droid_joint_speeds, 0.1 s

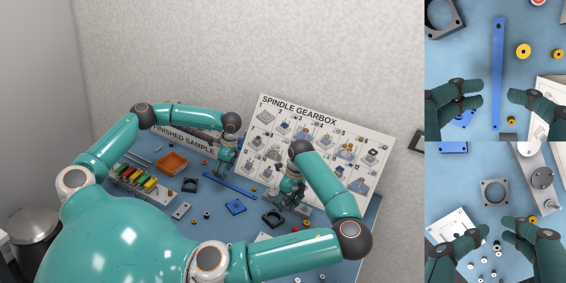R joints 133 87 -91 109 111 -90 75, 477 -276 115, 0 0 -100, 90 -43 0, 16, tips 0 -17 146, 12 16 147, -12 17 147. L joints 126 36 -82 76 -77 89 65, 551 -9 61, 1 0 -100, 100 -2 1, 28, tips 0 23 129, 12 -22 130, -12 -22 130. Torso joints 378. Base. Camera -378 -455 1014, 69 38 -62, 53 -85 7

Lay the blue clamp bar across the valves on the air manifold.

[0.00, 0.00, 0.00, 0.01, 0.00, 0.00, 0.01, 0.87, 0.000, 0.000, 0.000, 0.000, 0.000, 0.000, 0.000, 0.000, 0.000, -0.08, -0.03, -0.03, 0.00, -0.05, -0.10, 0.06, 0.77, 0.000, 0.000, 0.000, 0.000, 0.000, 0.000, 0.000, 0.000, 0.000, 0.000, 0.000, 0.000, 0.00]
